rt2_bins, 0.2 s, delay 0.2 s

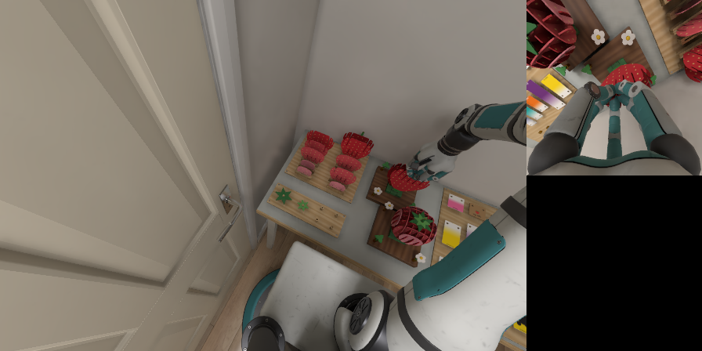R 582 -53 177, 0 0 -100, 100 -1 0, 7, tips 0 -8 146, 11 -3 147, 7 11 147, -7 11 146, -11 -3 147. Base. Camera 1 219 831, 44 24 -87, 48 -88 0

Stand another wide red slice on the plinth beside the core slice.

0 134 128 124 127 136 130 255 128 128 128 128 128 128 128 128 128 128 128 128 128 128 128 128 128 128
